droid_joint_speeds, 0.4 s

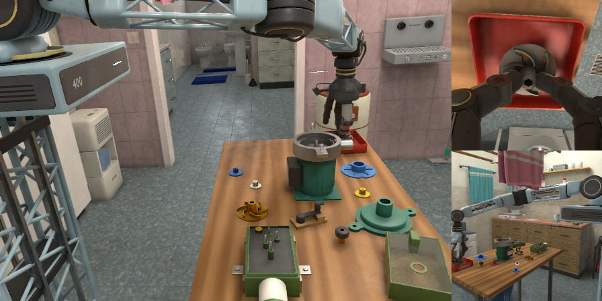R joints -5 94 73 61 -84 72 -27, 777 472 65, 0 3 -100, -3 100 3, 11, tips 0 -17 175, 30 95 176, 0 18 177, -30 99 175. Torso joints 678. Base. Camera 486 -658 488, -8 92 -39, 100 6 -7

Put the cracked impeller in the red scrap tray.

[-0.02, 0.09, 0.00, -0.07, -0.06, -0.03, -0.03, 1.00, 0.000, 0.000, 0.000, 0.000, 0.000, 0.000, 0.000, 0.000, 0.000, 0.000, 0.000, 0.000, 0.000, 0.000, 0.000, 0.000]
